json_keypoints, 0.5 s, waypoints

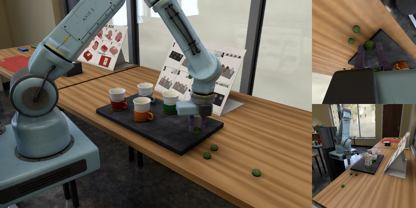R 472 -235 90, 0 0 -100, -87 50 0, 25. Base. Camera -80 -750 505, 54 74 -41, 80 -59 -1
{"arm": {"points": [471.2, -235.1, 210.3, 490.8, -246.5, 90.3, 452.2, -224.2, 90.2]}, "base": [0.0, 0.0, 0.000]}

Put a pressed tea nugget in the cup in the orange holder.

{"arm": {"points": [465.4, -38.8, 242.1, 480.0, -51.9, 122.2, 450.6, -26.6, 122.1]}, "base": [0.0, 0.1, 0.000]}
